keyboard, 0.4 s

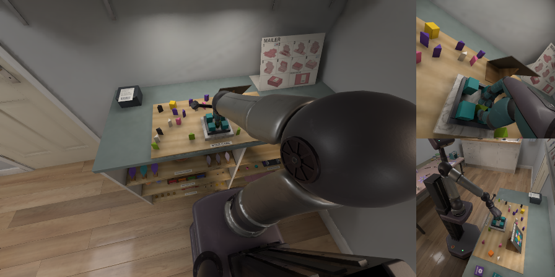R 47 507 469, 1 100 1, 8 -1 100, 9, tips 15 33 124, 24 55 126, 6 60 125, -10 41 61, -21 40 55. Base. Head -12 54. Camera 1418, 0 81 58, 100 0 0

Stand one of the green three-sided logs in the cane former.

> f4 x9
